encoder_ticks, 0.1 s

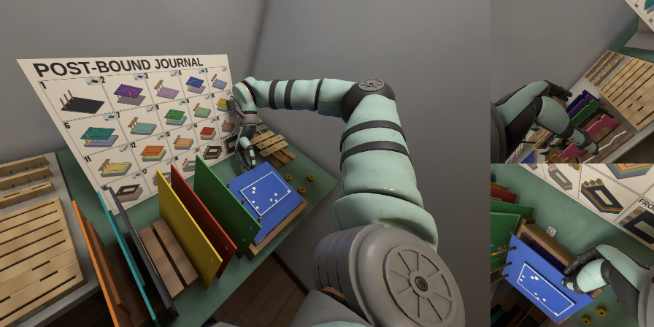R joints 116 88 -115 88 -88 124 160, 412 -367 74, -94 27 -23, 26 10 -96, 5, tips 13 32 104, 19 50 105, 4 50 105. L joints 91 105 -31 134 131 -105 92, 431 270 234, 0 0 -100, -100 0 0, 81, tips 13 10 103, 18 -89 104, 3 -90 105. Torso joints 112. Base. Head -44 31. Camera 223 -63 413, 41 -59 -69, -66 -72 22
3367,3048,742,3049,1049,3457,3868,5,13,32,104,19,50,105,4,50,105,3086,3246,1693,3571,3541,855,3099,81,13,10,103,18,-89,104,3,-90,105,112,0,0,2048,1545,2406

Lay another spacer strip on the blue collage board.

3370,3063,761,3038,1054,3425,3855,14,13,27,105,18,53,105,4,53,106,3086,3246,1693,3571,3541,855,3099,81,13,10,103,18,-89,104,3,-90,105,112,0,0,2048,1545,2407
